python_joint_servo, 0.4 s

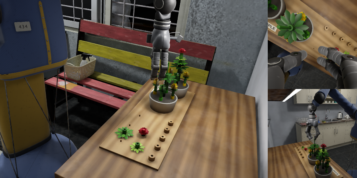R joints 130 -3 -124 89 -54 40 -135, 757 179 210, 0 0 -100, 73 -68 0, 26, tips 0 -25 176, 15 24 178, -15 23 178. Torso joints 589. Base. Camera 1231 -528 571, -56 69 -46, 75 66 8
arm.servo_j([2.262, -0.049, -2.169, 1.549, -0.945, 0.695, -2.348])
arm.gripper.move(0.026)
arm.move_thumb(0.000, -0.025, 0.176)
arm.move_index(0.015, 0.024, 0.178)
arm.move_middle(-0.015, 0.023, 0.178)
torso.move(0.589)
base.move(0.000, 0.000, 0.000)

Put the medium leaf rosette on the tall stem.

arm.servo_j([2.265, 0.076, -2.236, 1.666, -0.911, 0.631, -2.393])
arm.move_middle(-0.015, 0.024, 0.178)
